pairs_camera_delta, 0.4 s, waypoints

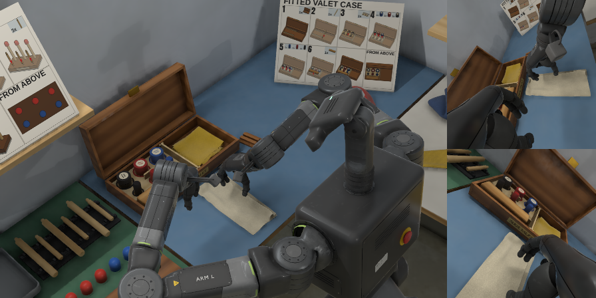R 33 110 1953, 3 72 70, -76 -44 48, 58, tips 15 10 124, 24 84 125, 6 83 125, -10 40 66, -21 39 60. L -86 133 1768, 4 72 69, -14 69 -71, 33, tips 15 -23 124, 24 -71 125, 7 -70 125, -10 -40 66, -21 -39 59. Base. Camera 1496, -5 -72 -69

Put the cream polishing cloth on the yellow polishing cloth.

R: position x=+3 y=+41 z=+29 rotation rx=+0.3 ry=+4.0 rz=+3.4 grip=+1 thumb thumb_x=+0 thumb_y=+0 thumb_z=+0 index index_x=+0 index_y=+0 index_z=+0 middle middle_x=+0 middle_y=+0 middle_z=+0 ring ring_x=+0 ring_y=+0 ring_z=+0 little little_x=+0 little_y=+0 little_z=+0 | L: position x=+0 y=+0 z=+0 grip=-1 thumb thumb_x=+0 thumb_y=+0 thumb_z=+0 index index_x=+0 index_y=-1 index_z=+0 middle middle_x=+0 middle_y=+0 middle_z=+0 ring ring_x=+0 ring_y=+0 ring_z=+0 little little_x=+0 little_y=+0 little_z=+0 | base forward=+0 left=+0 turn_left=+0.0
